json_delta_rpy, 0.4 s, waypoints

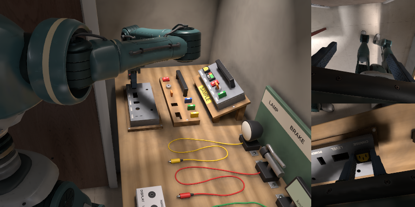R 470 -259 67, 0 0 -100, 95 30 0, 31. L 293 196 299, 0 0 -100, 0 -100 0, 110. Base. Camera -404 -463 650, 78 10 -61, 14 -99 2

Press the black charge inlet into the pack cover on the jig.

{"right": {"position": {"x": 0.0, "y": 0.0, "z": -16.0}, "rotation": {"roll": 0.0, "pitch": 0.2, "yaw": 0.3}, "grip": 0.00}, "base": {"forward": -0.3, "left": 0.1, "turn_left": 0.0}}
